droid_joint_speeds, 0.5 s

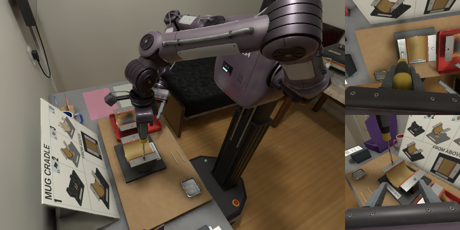R joints 54 79 -88 134 -3 -13 -115, 441 -99 169, 59 66 -46, 74 -67 0, 70. L joints 131 9 -131 89 -57 41 -26, 524 59 258, 0 0 -100, -22 -97 0, 29. Torso joints 782. Base. Camera 666 485 735, -37 -64 -67, -90 44 8

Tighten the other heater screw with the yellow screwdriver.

[-0.01, 0.00, 0.00, -0.01, 0.01, 0.00, -0.01, 0.36, -0.01, -0.01, 0.00, -0.01, -0.01, 0.00, -2.23, 1.00, 0.003, 0.000, 0.000, 0.000]
